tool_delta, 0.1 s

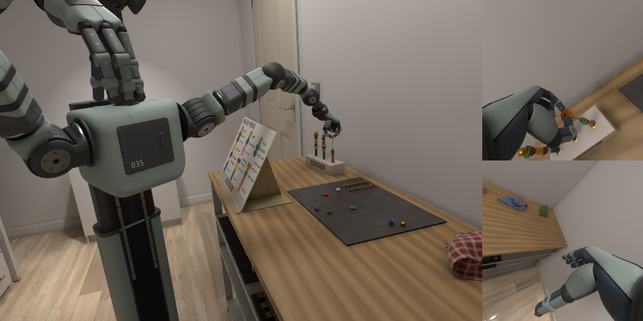R -148 15 373, 0 100 0, 70 0 -71, 81, tips 13 -10 103, 18 89 104, 3 90 105, -11 90 102. L 360 324 1319, -2 100 -8, -90 -5 -44, 8, tips 15 -24 91, 15 -52 92, 6 -37 54, -9 -36 48. Base. Camera 482, -3 28 96, 100 9 0

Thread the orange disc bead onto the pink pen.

R500500500500500500500 L499499511500500500496t500498499i501504498m500500500r500500500 B500500500
